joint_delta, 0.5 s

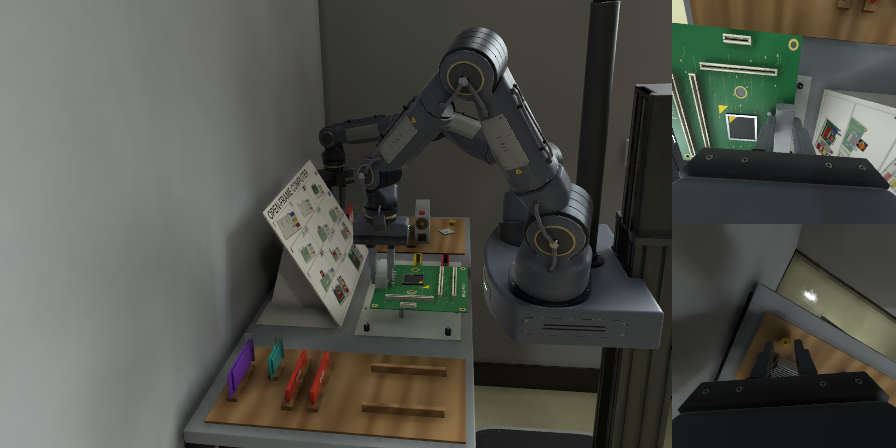R joints 36 67 33 32 -49 79 -140, 607 -506 46, 0 1 -100, -84 -55 -1, 29. L joints -13 29 4 115 -31 46 -51, 396 125 115, 1 1 -100, 100 -2 1, 24. Torso joints 500. Base. Camera 257 1326 679, 18 -92 -35, -98 -17 -5

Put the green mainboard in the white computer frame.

L496525496500492479514476 B500500500
